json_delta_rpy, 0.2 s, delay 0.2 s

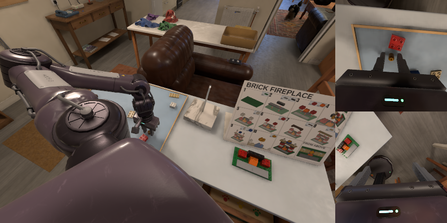R 472 -302 353, 3 -2 -100, -9 -100 1, 110. L 234 413 33, 0 0 -100, -49 87 0, 30. Base. Head 54 50. Camera 99 63 635, 37 51 -77, 81 -59 0

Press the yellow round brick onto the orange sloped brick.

{"left": {"position": {"x": -0.3, "y": 0.7, "z": -0.5}, "grip": 0.00}}
